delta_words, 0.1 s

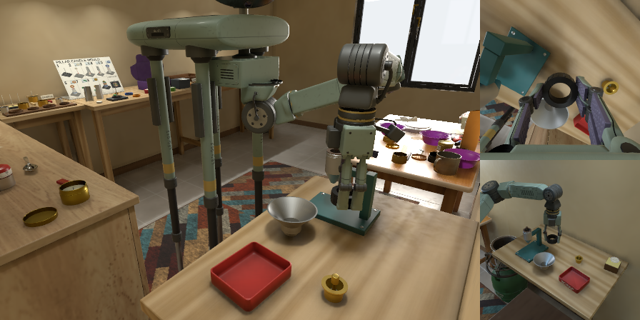R 206 295 535, 0 100 1, -11 1 -99, 54. Camera 417, -1 38 93, 100 2 0

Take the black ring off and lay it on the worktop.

R left 1 down 50 near 21 tipnear 1 cw 9 close 10
